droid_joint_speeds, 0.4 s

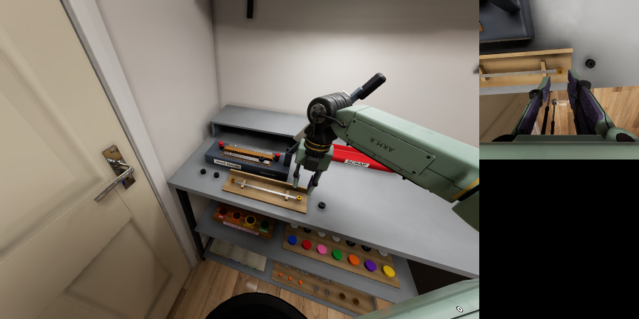R joints 73 110 -79 113 -67 92 54, 644 -96 95, 0 0 -100, -20 -98 0, 31. Torso joints 619. Base. Head 13 40. Camera 239 18 508, 75 17 -64, 22 -98 0

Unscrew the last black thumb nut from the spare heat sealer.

[-0.56, 0.04, -0.03, -0.27, 0.02, 0.07, 2.14, 0.74, -0.002, 0.000, 0.000, 0.000, 0.00, 0.00]
